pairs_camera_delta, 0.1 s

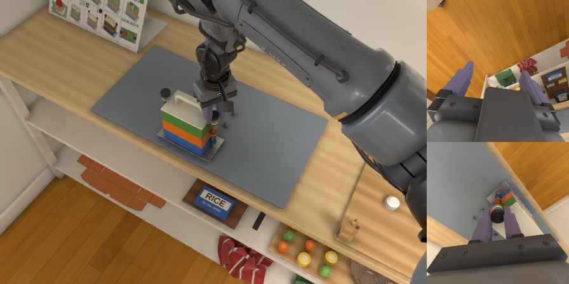R 2 -70 986, -2 57 82, -89 37 -28, 26. L -36 466 629, -2 57 82, -32 -78 53, 94. Base. Camera 1794, 2 -57 -82

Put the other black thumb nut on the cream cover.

R: position x=+0 y=+0 z=+0 rotation rx=-0.6 ry=+15.4 rz=+22.2 grip=-5 | L: position x=+0 y=+0 z=+0 | base forward=+0 left=+0 turn_left=+0.0
